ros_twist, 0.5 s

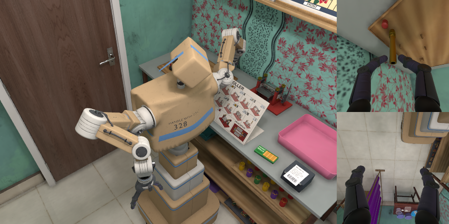R 273 -383 229, 0 0 -100, 0 100 0, 126, tips 0 -74 146, 0 74 147. L -307 729 123, -42 27 -87, -54 -84 0, 23, tips 0 20 146, 0 -20 147. Base. Camera 842 -670 1345, -59 42 -69, 60 80 -2

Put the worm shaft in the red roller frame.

right_twist: {linear: {x: 0.000, y: 0.000, z: 0.000}, angular: {x: 0.00, y: 0.00, z: 0.00}}
right_gripper: {position: 0.126}
right_thumb: {thumb_x: 0.000, thumb_y: 0.000, thumb_z: 0.000}
right_index: {index_x: 0.000, index_y: 0.000, index_z: 0.000}
left_twist: {linear: {x: 0.000, y: 0.000, z: 0.000}, angular: {x: 0.00, y: 0.00, z: 0.00}}
left_gripper: {position: 0.000}
left_thumb: {thumb_x: 0.000, thumb_y: -0.018, thumb_z: -0.004}
left_index: {index_x: 0.000, index_y: 0.023, index_z: -0.005}
cmd_vel: {linear: {x: 0.000, y: 0.000}, angular: {z: 0.000}}
